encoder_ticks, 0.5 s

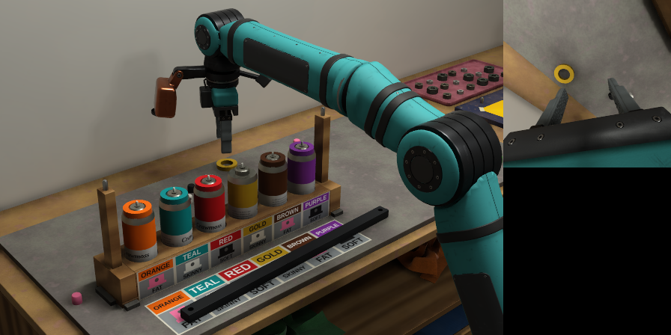R joints 18 24 63 0 92 -60, 858 -255 100, 0 0 -100, -67 74 0, 68. Base. Camera 29 897 738, 49 -75 -44, -84 -55 -1
2251,2325,2770,2050,3094,1364,68,0,0,2048

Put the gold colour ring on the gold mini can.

2276,2372,2734,2047,3080,1339,68,0,0,2048
